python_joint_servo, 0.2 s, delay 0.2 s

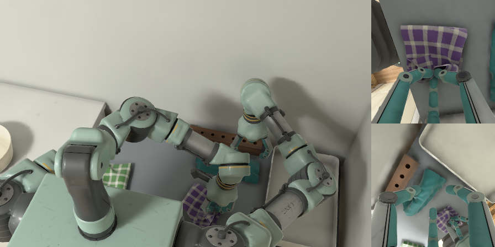R joints 65 34 -58 89 118 -140 -87, 547 -245 119, 0 -7 -100, -100 -10 1, 60, tips 0 -38 147, 33 19 147, -33 19 147. L joints 85 -22 -114 73 -114 92 85, 371 -166 33, 0 18 -98, 96 29 5, 2, tips 0 10 143, 7 -5 143, -8 -4 143. Torso joints 390. Camera -302 -239 1205, 63 15 -76, 24 -97 0
right.servo_j([1.126, 0.594, -1.005, 1.553, 2.066, -2.439, -1.521])
right.gripper.move(0.060)
right.move_thumb(0.000, -0.038, 0.147)
right.move_index(0.033, 0.019, 0.147)
right.move_middle(-0.033, 0.019, 0.147)
left.servo_j([1.488, -0.393, -1.998, 1.279, -1.990, 1.608, 1.491])
left.gripper.move(0.002)
left.move_thumb(0.000, 0.010, 0.143)
left.move_index(0.007, -0.005, 0.143)
left.move_middle(-0.008, -0.004, 0.143)
torso.move(0.390)

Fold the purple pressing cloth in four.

left.servo_j([1.475, -0.399, -2.002, 1.268, -2.001, 1.601, 1.522])
left.gripper.move(0.014)
left.move_thumb(0.000, -0.008, 0.132)
left.move_index(-0.016, 0.009, 0.124)
left.move_middle(0.016, 0.009, 0.124)
